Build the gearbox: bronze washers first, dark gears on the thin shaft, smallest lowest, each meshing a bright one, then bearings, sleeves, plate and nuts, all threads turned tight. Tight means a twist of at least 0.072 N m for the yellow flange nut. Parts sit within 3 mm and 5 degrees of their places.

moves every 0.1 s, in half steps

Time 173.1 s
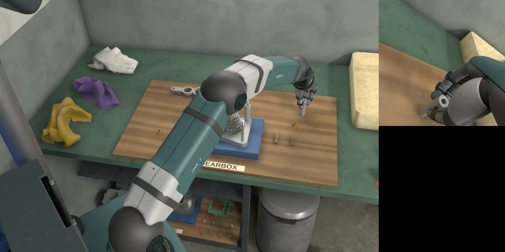C542 R579716508500600500565500576010t515534624i523558625m506559624e509634420

R500498500
R500492498
R498484498
R494472496
R487464489
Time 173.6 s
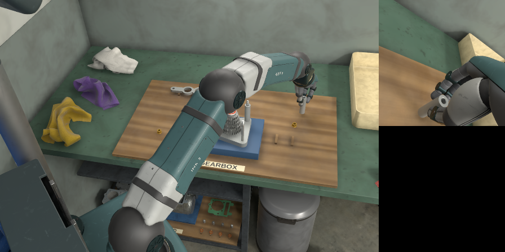C542 R578713508500600500565500576010t515534624i523558625m506559624e508632419

R465458474500498500500
R442456459
R427454448500496500500
R423456444500496500500
R421458441500496500500
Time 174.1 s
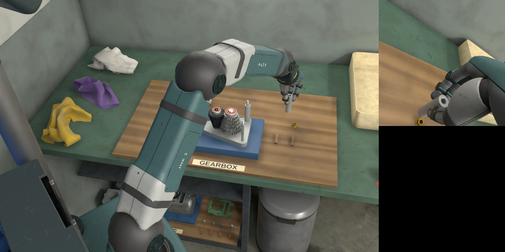C542 R562700496501600501563499578010t515534624i523558625m506559624e498613409

R421458441498496502500
R419458441498494502500
R419458443
R419456443498494502500
R421456443498494502500
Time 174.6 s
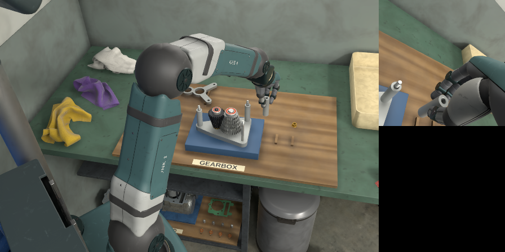C542 R541689481500600501559499581010t515534624i523558625m506559624e482598393

R423460444498494500500
R425464446500494500500
R436474456498494502500
R454486469498496502500
R475494485
